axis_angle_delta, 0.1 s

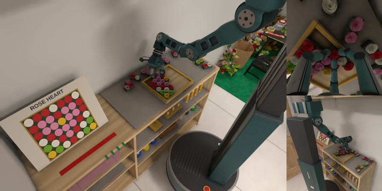R 496 -141 820, 0 0 -100, -9 -100 0, 25, tips 0 -20 152, 18 11 152, -18 11 152. Base. Camera 129 765 1731, 29 -58 -76, -89 -45 0

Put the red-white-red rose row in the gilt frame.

position: 0.0 0.1 -0.2; rotation: -0.79 -0.61 -0.08 0.1; gripper: 1.0; thumb: 0.0 1.4 -0.6; index: -1.9 -1.0 -1.1; middle: 1.9 -1.1 -1.0
base: 0.0 0.0 0.0
